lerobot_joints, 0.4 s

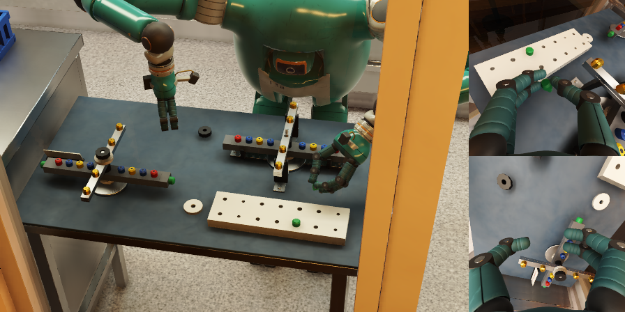R joints 133 89 -86 115 110 -91 34, 459 -263 152, 0 0 -100, 94 34 0, 47, tips 0 -33 129, 12 32 131, -12 31 131. L joints 84 84 -58 127 -116 33 -50, 540 113 74, 51 -61 -60, -66 -73 18, 9, tips 0 14 145, 12 -9 145, -12 -16 147. Torso joints 343. Base. Camera 1830 212 1303, -73 -17 -66, -19 98 -4
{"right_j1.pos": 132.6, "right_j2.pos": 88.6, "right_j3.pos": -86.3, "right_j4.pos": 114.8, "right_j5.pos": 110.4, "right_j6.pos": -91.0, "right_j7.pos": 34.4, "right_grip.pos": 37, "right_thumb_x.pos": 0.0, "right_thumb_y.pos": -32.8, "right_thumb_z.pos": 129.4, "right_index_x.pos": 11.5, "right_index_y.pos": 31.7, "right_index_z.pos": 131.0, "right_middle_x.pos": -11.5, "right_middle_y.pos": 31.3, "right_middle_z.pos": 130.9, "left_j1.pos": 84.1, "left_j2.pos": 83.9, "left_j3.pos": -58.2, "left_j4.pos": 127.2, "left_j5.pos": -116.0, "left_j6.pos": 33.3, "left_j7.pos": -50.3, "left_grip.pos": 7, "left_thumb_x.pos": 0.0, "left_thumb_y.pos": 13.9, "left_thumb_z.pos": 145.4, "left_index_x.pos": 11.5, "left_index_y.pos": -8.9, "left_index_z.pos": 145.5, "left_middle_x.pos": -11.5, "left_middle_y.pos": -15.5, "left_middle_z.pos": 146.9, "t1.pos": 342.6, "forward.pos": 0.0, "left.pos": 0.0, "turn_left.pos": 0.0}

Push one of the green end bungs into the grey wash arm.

{"right_j1.pos": 132.8, "right_j2.pos": 88.6, "right_j3.pos": -86.2, "right_j4.pos": 114.8, "right_j5.pos": 110.4, "right_j6.pos": -91.2, "right_j7.pos": 34.5, "right_grip.pos": 38, "right_thumb_x.pos": 0.0, "right_thumb_y.pos": -32.2, "right_thumb_z.pos": 129.5, "right_index_x.pos": 11.5, "right_index_y.pos": 31.9, "right_index_z.pos": 130.8, "right_middle_x.pos": -11.5, "right_middle_y.pos": 31.7, "right_middle_z.pos": 130.7, "left_j1.pos": 86.3, "left_j2.pos": 92.3, "left_j3.pos": -58.7, "left_j4.pos": 128.6, "left_j5.pos": -90.6, "left_j6.pos": 36.4, "left_j7.pos": -40.6, "left_grip.pos": 0, "left_thumb_x.pos": 0.0, "left_thumb_y.pos": 11.2, "left_thumb_z.pos": 144.4, "left_index_x.pos": 11.5, "left_index_y.pos": -9.3, "left_index_z.pos": 145.6, "left_middle_x.pos": -11.5, "left_middle_y.pos": -9.8, "left_middle_z.pos": 145.0, "t1.pos": 341.4, "forward.pos": 0.0, "left.pos": 0.0, "turn_left.pos": 0.0}
